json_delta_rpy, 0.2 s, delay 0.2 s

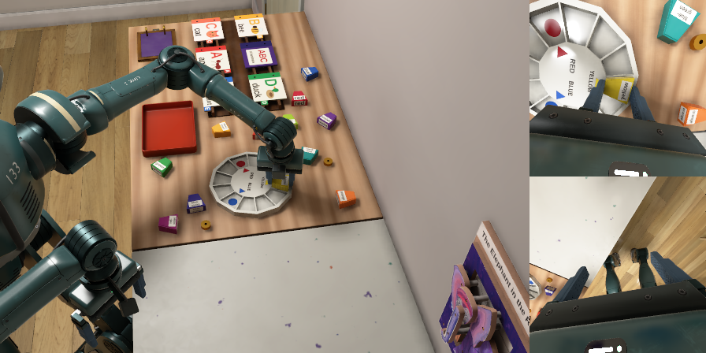R 417 2 227, 0 0 -100, 0 -100 0, 110. L 372 589 35, -10 18 -98, 88 48 0, 44. Base. Camera 948 -281 1173, -40 55 -73, 81 58 0

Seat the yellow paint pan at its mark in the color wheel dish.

{"left": {"position": {"x": 0.1, "y": -0.1, "z": 4.9}, "grip": 0.51}}
